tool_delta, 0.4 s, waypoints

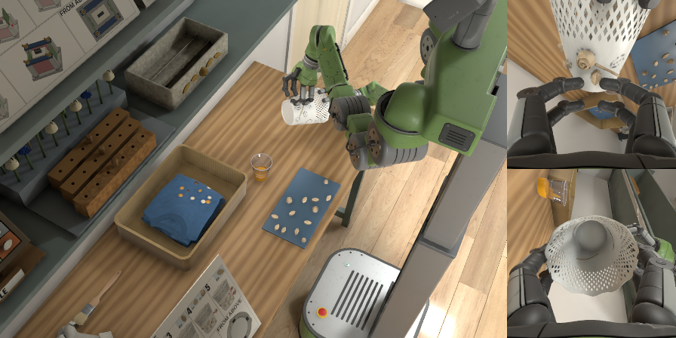R 273 1445 1433, -89 -14 -43, 23 -96 -17, 112, tips 18 -64 147, 18 64 147, -18 64 147, -18 -62 147. L 180 1376 1393, -30 94 -14, 47 1 -88, 19, tips 19 17 131, 18 -18 131, -18 -18 130, -18 18 130. Base. Camera 1606, 2 78 62, 100 -3 0

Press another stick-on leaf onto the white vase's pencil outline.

R500500500500500500485t500531503i501460501m501461501r501537501 L501503502500500500501t500501500i500500500m500500500r500500500 B500500500
